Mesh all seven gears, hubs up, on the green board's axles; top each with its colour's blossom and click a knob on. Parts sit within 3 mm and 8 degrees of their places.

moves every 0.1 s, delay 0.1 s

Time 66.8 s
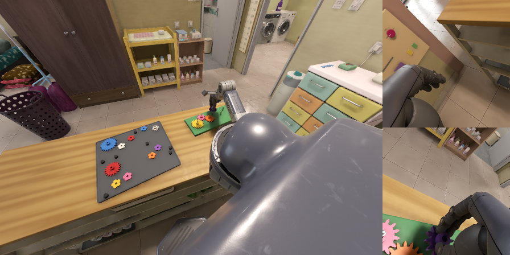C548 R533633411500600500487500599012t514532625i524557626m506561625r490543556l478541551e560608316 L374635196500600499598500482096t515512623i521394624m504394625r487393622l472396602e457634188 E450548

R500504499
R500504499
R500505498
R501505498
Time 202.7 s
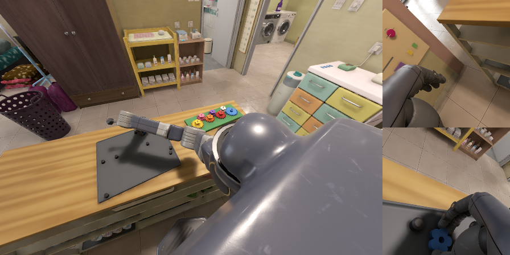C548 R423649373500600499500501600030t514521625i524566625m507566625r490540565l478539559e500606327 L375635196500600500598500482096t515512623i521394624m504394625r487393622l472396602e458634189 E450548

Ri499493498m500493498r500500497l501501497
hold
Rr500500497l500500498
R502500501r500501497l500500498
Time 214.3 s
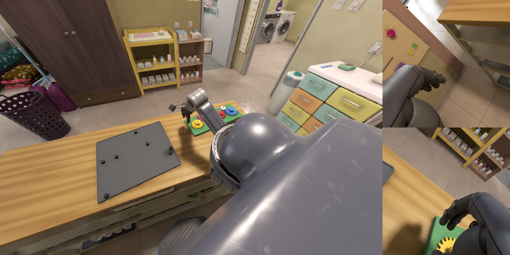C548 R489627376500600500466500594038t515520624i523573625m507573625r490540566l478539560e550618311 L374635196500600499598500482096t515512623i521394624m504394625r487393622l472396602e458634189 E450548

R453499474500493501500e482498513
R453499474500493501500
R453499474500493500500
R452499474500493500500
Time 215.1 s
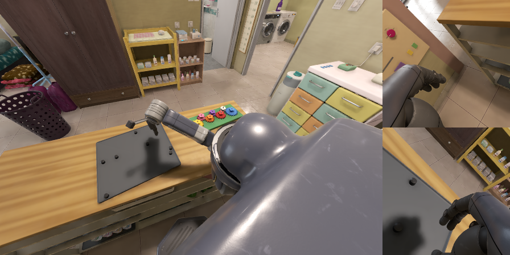C548 R447626354500600500447500585038t515520624i523573625m507573625r490540566l478539560e530614323 L374635196500600499598500482096t515512623i521394624m504394625r487393622l472396602e458634189 E450548

R453499474500493500500e464489510
R453499474500493501500e464489508
R453499475500493501500e463488505
R453500475500493501500e462487502
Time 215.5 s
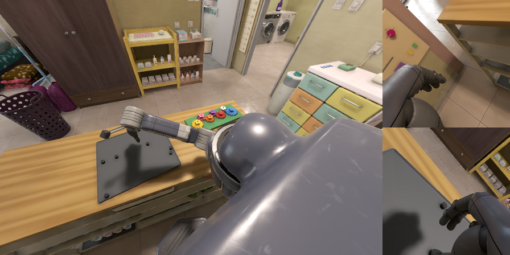C548 R428627344500600500439500579038t515520624i523573625m507573625r490540566l478539560e515610328 L375635196500600499598500482096t515512623i521394624m504394625r487393622l472396602e458634189 E450548

R453499474500493501500e461486500
R453499474500493501500
R453499474500493501500
R454502475500493500500
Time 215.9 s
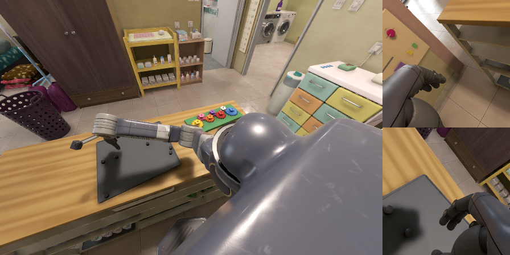C548 R404627332500600500430500571038t515520624i523573625m507573625r490540566l478539560e498604328 L375635196500600499598500482096t515512623i521394624m504394625r487393622l472396602e458634189 E450548

R455507475500493500500
R463517480500494501500e474492487
R477530487e488501489
R490534495500499501500
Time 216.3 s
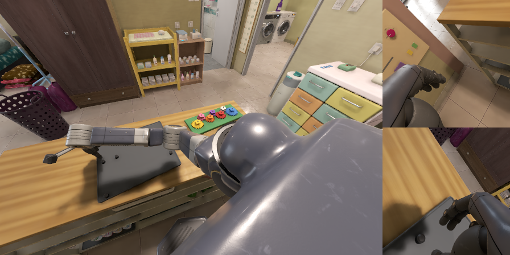C548 R386632322501600500424500565038t515520624i523573625m507573625r490540566l478539560e483599322 L375636196500600500598500482096t515512623i521394624m504394625r487393622l472396602e459634190 E450548

R498527499
R501515500
hold
hold
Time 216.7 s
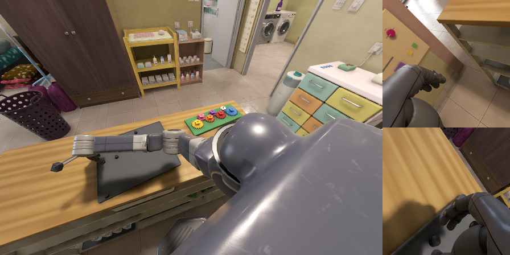C548 R384642321500600500424500564038t515520624i523573625m507573625r490540566l478539560e482601319 L375636196500600500598500482096t515512623i521394624m504394625r487393622l472396602e458634189 E450548

hold
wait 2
R503500501
hold
R502500501
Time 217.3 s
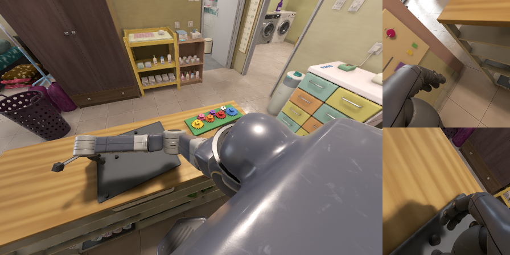C548 R385642322500600500424500565038t515520624i523573625m507573625r490540566l478539560e483602319 L375636196500600500598500482096t515512623i521394624m504394625r487393622l472396602e458634190 E450548

hold
hold
R501504500t500504500i500497500m500497500
R500509500t500505500i500495500m500495500
R500512500t500505500i500495500
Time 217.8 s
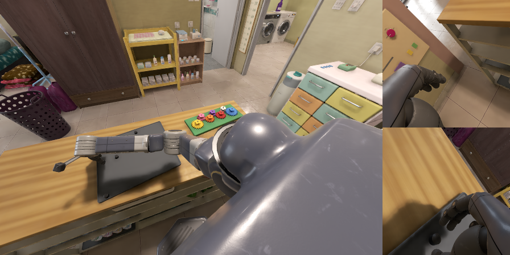C548 R385644322500600500424500565034t515522624i523571625m507571625r490540566l478539560e483602319 L375636196500600500598500482096t515512623i521394624m504394625r487393622l472396602e458634190 E450548

R500511500t500505500i500495500m500495500
R501506499t500504500i500495500m500495500
Rt500504500i500495500m500495500
R501499500t500504500i500495500m500495500
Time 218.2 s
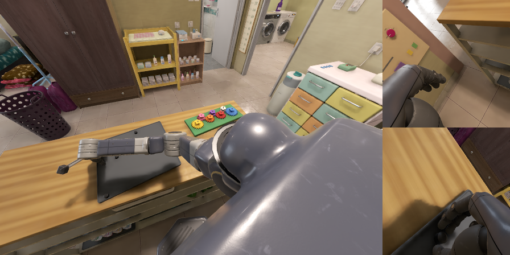C548 R385648322500600500424500564022t515528624i523565625m507565625r490540566l478539560e483604318 L375636196500600500598500482096t515512623i521394624m504394625r487393622l472396602e458634190 E450548

Rt500504500i500495500m500495500
Rt500504500i500495500m500495500
Rt500505500i500495500m500495500
Rt499500500i500494500m500499500
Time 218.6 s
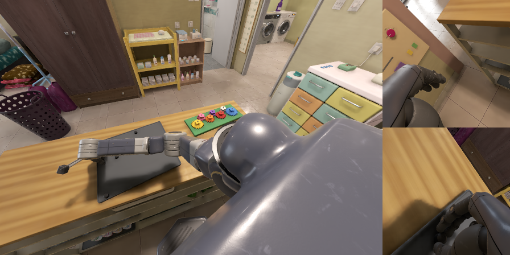C548 R385648322500600500424500564013t515531625i524559626m507560626r490540566l478539560e483604318 L375636196500600500598500482096t515512623i521394624m504394625r487393622l472396602e458634190 E450548

Rt500504499i500498499m499498499
Rt500509497i499497498m499497498r500500497l501500498
Rt501510497i499499498
Rt501508498i499497499m500497499r500500497l501500497
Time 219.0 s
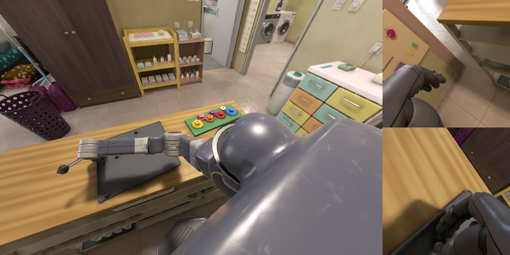C548 R385648322500600500424500564011t515532624i524558625m506559625r490540565l479539559e483604318 L375636196500600500598500482096t515512623i521394624m504394625r487393622l472396602e458634190 E450548

Rm500496499r500500497l501500497
R501498500r500500497
R501493500r500500497l500500498
R502484500r500501497l500501498
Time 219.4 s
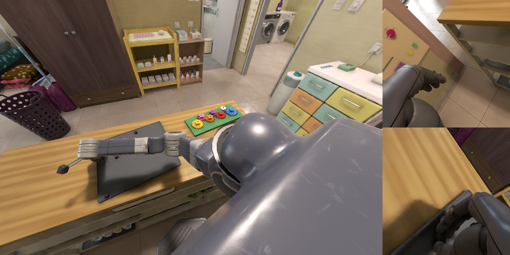C548 R385647322500600500424500564011t515532624i523558626m506559625r490540561l479539555e483603318 L375636196500600500598500482096t515512623i521394624m504394625r487393622l472396602e458634190 E450548

R505471501t500508498i500496499
R510463504l500501498e502489512
R524468512500503500500r500501498e513495515
R538479520500507500500t500509498i499496499m500496498e526505514
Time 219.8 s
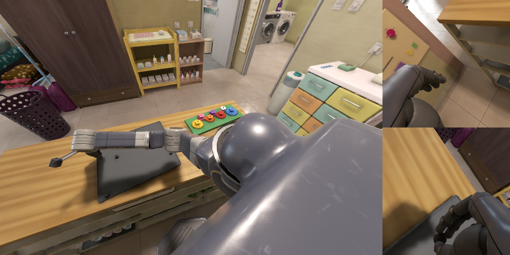C548 R388634324500600500424500565011t515533624i524558626m506559626r490541559l479541553e484601321 L375636196500600500598500482096t515512623i521394624m504394625r487393622l472396602e458634189 E450548

R546490524500508500500m500495498l500501499e534512512
R549496525500507500500t501509497i499495498r500501499l500501499e537514509
R549498525500507499500l500501499e538514506
R549498525500508499500e537513503
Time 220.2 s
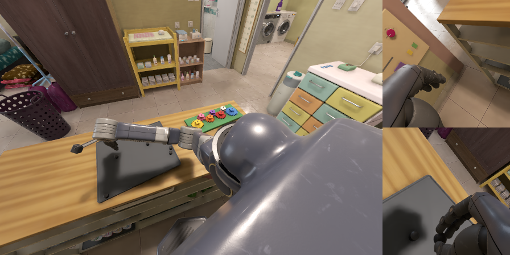C548 R407630334499600500432499573010t515533624i524557625m506558625r490542557l478541552e497605326 L375635195500600500598500482096t515512623i521394624m504394625r487393622l472396602e458634189 E450548

R548499524500508499500m500496498r499501499l500500499e537513500
R548499524500507500500e537512498
R548498524500507500500
R548498525500507499500
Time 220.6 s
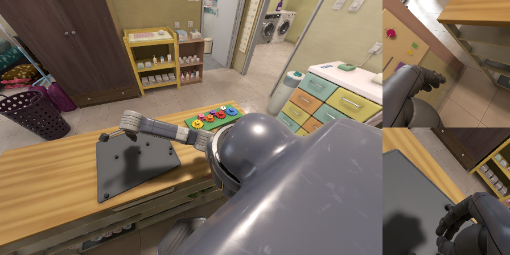C548 R428630345499600500440499580000t516541622i523553624m506554623r490543556l478542551e514611327 L375635196500600500598500482096t515512623i521394624m504394625r487393622l472396602e458634189 E450548

R539498520500506499500t499497503i500499502m500499502r501497510l501497509
R519499509
R504499501t499499502i500497501m500498501
Rt500504500m500497500
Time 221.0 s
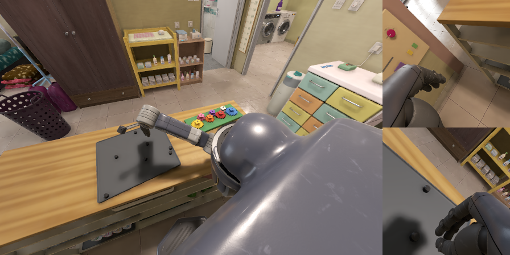C548 R441629351500600500446500584000t515538624i523553626m506554625r490540565l479539559e525614323 L374635196500600499598500482096t515512623i521394624m504394625r487393622l472396602e458634189 E450548

Rt500502499i500498499m500499499
Rt500506498i499496499m500497499r500501499l500501499
Rt500507498m500497499r500500498l501500498
Rt500500501i501506502m499494496
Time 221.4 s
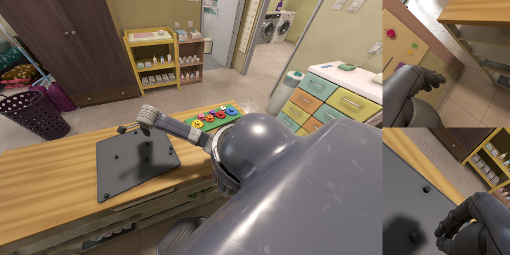C548 R441629351500600500446500584000t515541624i523550626m506551625r490540565l479539559e525614324 L375635196500600499598500482096t515512623i521394624m504394625r487393622l472396602e458634189 E450548

Rt500483504i500526504m498488482l500500499
Rt499464502i496544501m499488465r500500501
Rt498461500i494544497m500495460l500500501
Rt501464497i494527496m501504469l500500502
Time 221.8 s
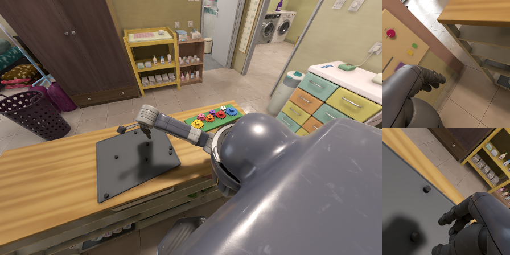C548 R441629351500600500446500584026t514518627i522581629m504538597r491540565l479539558e525614324 L375635196500600499598500482096t515512623i521394624m504394625r487393622l472396602e458634189 E450548

Rt501477496i495518495m501505485r499500501
Rt501487497
Rm501501498
R501500499500501500500t500506501i499497500
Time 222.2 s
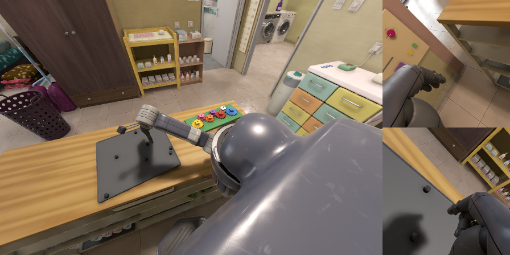C548 R441629351500600500446500584068t515489623i516602625m506543575r490540566l479539560e525614324 L375635196500600499598500482096t515512623i521394624m504394625r487393622l472396602e458634189 E450548

R500500496500504497500t500511501i499488500
R499501492501507493500t500514501
R498502489501510491500t500511500
R497503487501513489500t500511500i500492500
